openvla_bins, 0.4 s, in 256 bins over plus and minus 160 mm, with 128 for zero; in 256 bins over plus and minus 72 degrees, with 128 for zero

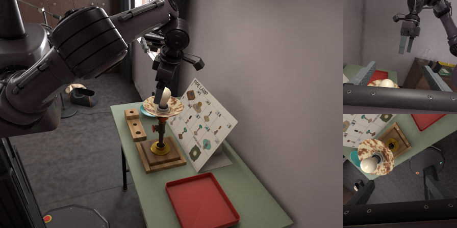R -32 -87 816, -23 62 75, -21 72 -66, 110. L -47 -248 970, 21 69 -70, -93 -8 -36, 102. Base. Camera 846, 7 -82 -57

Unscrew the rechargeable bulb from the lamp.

128 128 128 128 128 128 255 115 144 144 129 103 142 94 128 128 128
